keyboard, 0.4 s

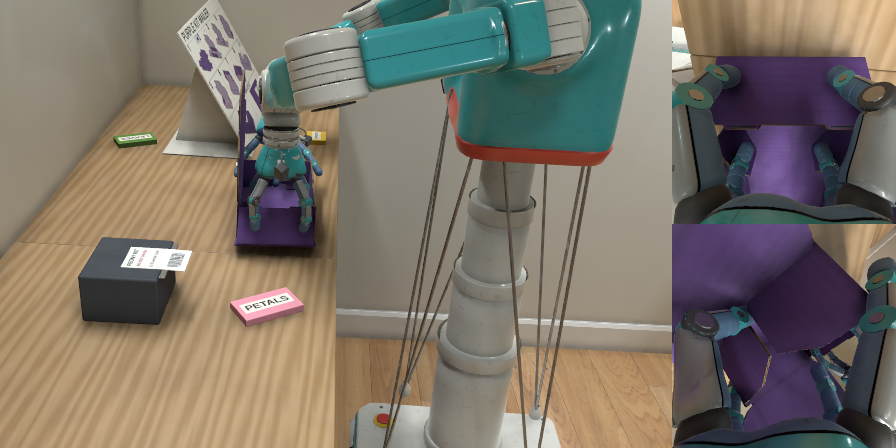R -85 592 1393, 5 64 -77, 2 -77 -64, 74, tips 0 -39 122, 84 0 118, 0 48 123, -72 0 123. L -64 581 1177, 1 99 -11, -66 -8 -75, 95, tips 0 55 123, 55 0 123, 0 -54 123, -54 0 123. Base. Camera 1433, 3 45 89, 100 -6 0

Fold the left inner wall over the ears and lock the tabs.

R> z13 L> d3 r16 s53 i16 j1 index 2 0 0 middle 0 0 -1 ring 1 0 0
